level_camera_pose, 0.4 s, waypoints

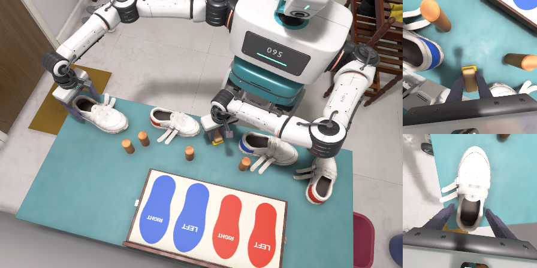R -427 907 520, 0 100 0, -45 0 -89, 98. L 91 933 410, 0 100 0, -92 0 -40, 33. Base. Camera 961, 3 91 41, 100 -3 0
R393727380500600500455500411098 L523733353500600500408500460033 B500500500

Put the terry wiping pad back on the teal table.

R393731380500600500454500411098 L523733353500600500408500461000
